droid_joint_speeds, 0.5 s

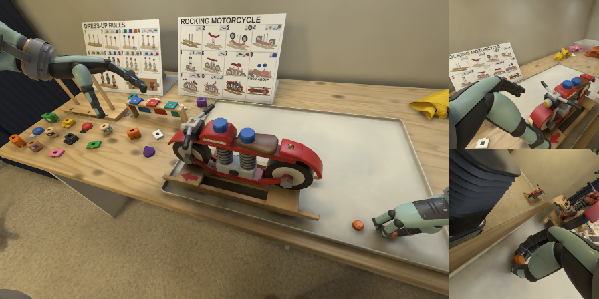R joints 66 81 -54 114 137 -72 -42, 457 -214 19, 0 0 -100, -17 99 0, 13, tips 12 25 104, 20 50 105, 5 50 105. L joints 123 118 -94 108 162 -70 25, 472 337 264, -17 -61 -77, -97 26 0, 81, tips 12 10 103, 20 -87 105, 5 -89 105. Torso joints 113. Base. Head 19 31. Camera 241 30 449, 61 28 -74, 31 -94 -10

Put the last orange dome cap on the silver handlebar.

[0.05, 0.27, 0.13, 0.01, 0.39, -0.06, 0.13, 1.00, 0.000, 0.000, 0.000, 0.000, 0.000, 0.000, 0.000, 0.000, 0.000, -0.04, -0.28, 0.28, 0.55, -0.80, 0.40, 0.73, 0.47, 0.000, -0.044, 0.003, 0.000, 0.042, 0.001, 0.000, 0.042, 0.000, 0.000, 0.000, 0.000, 0.000, 0.00, 0.00]
